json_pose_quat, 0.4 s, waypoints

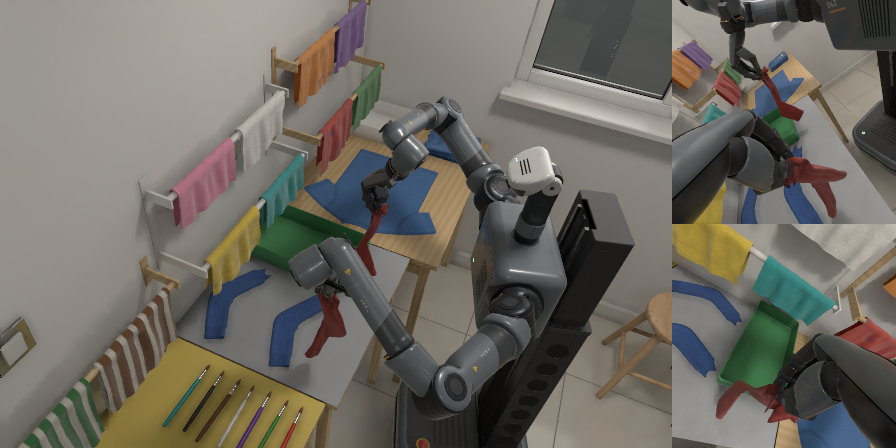R 421 -139 321, -16 9 -98, 84 -52 -18, 0, tips 16 44 121, 24 56 125, 6 56 124, -13 51 121. L 512 194 320, 0 0 -100, 20 98 0, 0, tips 19 -47 120, 25 -61 126, 6 -55 124, -13 -51 121. Base. Camera 465 1039 1346, 4 -73 -68, -99 -12 7
{"right": {"position": [0.421, -0.139, 0.321], "rotation": [0.079, -0.870, -0.484, 0.045], "gripper": 0.000, "thumb": [0.016, 0.044, 0.121], "index": [0.024, 0.056, 0.125], "middle": [0.006, 0.056, 0.124], "ring": [-0.013, 0.051, 0.121]}, "left": {"position": [0.512, 0.194, 0.320], "rotation": [0.001, 0.102, 0.995, 0.000], "gripper": 0.000, "thumb": [0.019, -0.047, 0.120], "index": [0.025, -0.061, 0.126], "middle": [0.006, -0.055, 0.124], "ring": [-0.013, -0.051, 0.121]}, "base": [0.000, 0.000, 0.000]}

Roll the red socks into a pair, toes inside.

{"right": {"position": [0.422, -0.140, 0.322], "rotation": [0.079, -0.872, -0.481, 0.047], "thumb": [0.021, 0.069, 0.108], "index": [0.022, 0.038, 0.116], "middle": [0.006, 0.047, 0.120], "ring": [-0.013, 0.050, 0.121]}, "left": {"position": [0.513, 0.194, 0.320], "thumb": [0.021, -0.069, 0.108], "index": [0.023, -0.040, 0.117], "middle": [0.006, -0.048, 0.120]}}
